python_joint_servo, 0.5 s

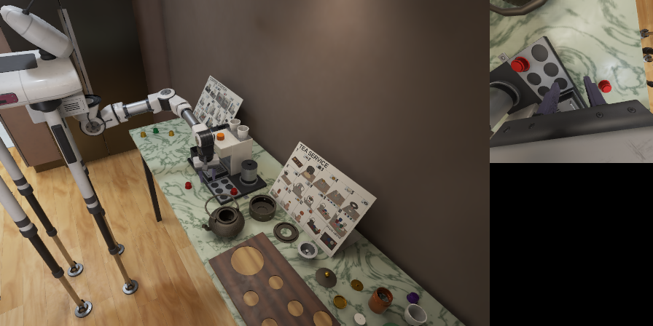R joints 6 100 95 88 80 85 13, 604 -435 102, 1 -1 -100, -96 28 -1, 46. Torso joints 669. Base. Camera 184 -1313 964, 46 64 -62, 83 -55 4
arm.servo_j([0.106, 1.748, 1.664, 1.543, 1.400, 1.475, 0.223])
arm.gripper.move(0.046)
torso.move(0.669)
base.move(0.000, 0.000, 0.000)

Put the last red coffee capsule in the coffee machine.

arm.servo_j([-0.123, 1.766, 1.659, 1.952, 1.416, 1.418, 0.039])
